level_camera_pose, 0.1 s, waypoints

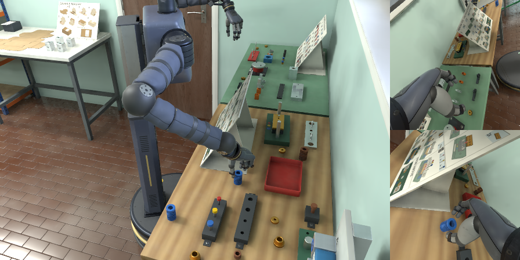R 134 811 906, 0 100 0, 69 0 72, 45, tips 15 17 124, 24 77 125, 7 77 126, -10 40 66, -21 39 60. L 187 579 1771, 0 100 0, -45 0 89, 57, tips 15 -11 124, 24 -82 125, 6 -83 126, -10 -40 66, -21 -40 59. Base. Camera 1672, -2 56 83, 100 4 0
R534703477500600500569500572045t500500500i500500500m500500500r500500500l500500500 L547645693500600500455500589057t500500500i500500500m500500500r500500500l500500500 B500500500

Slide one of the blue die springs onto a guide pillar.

R534707477500600500569500572044i500500501l501501499 L547645693500600500455500589056r500499499 B500500501
